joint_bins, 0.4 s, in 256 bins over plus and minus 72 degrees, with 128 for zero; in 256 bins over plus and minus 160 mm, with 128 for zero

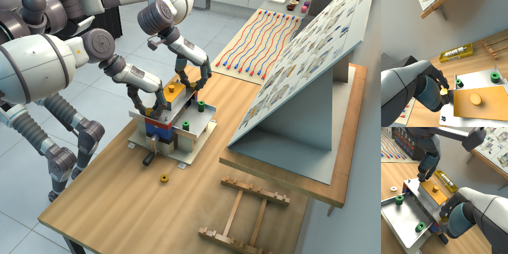R joints 148 52 -101 126 73 -65 59, 667 -98 973, 1 0 -100, 93 36 1, 15, tips 22 41 153, 35 77 155, 8 76 154. L joints 136 39 -88 116 64 -101 97, 726 88 973, -1 0 -100, -91 -41 1, 14, tips 23 -44 151, 34 -78 153, 7 -79 153. Torso joints 284. Base. Camera 1121 -716 1607, -32 65 -68, 89 45 1

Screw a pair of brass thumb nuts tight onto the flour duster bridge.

132 116 125 129 122 98 185 1 128 130 126 127 126 128 127 127 127 121 141 137 129 136 165 62 0 128 128 128 128 128 128 128 128 128 128 128 128 128
